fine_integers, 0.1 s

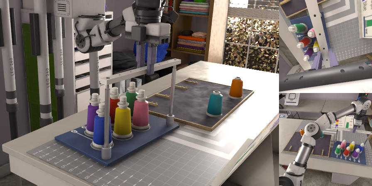R 767 -332 220, 1 0 -100, 100 -5 1, 21. Base. Camera 1244 -1022 436, -55 77 -32, 81 59 4
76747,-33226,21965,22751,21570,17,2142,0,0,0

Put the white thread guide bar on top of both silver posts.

76747,-33226,20765,22753,21577,9,0,3,0,0
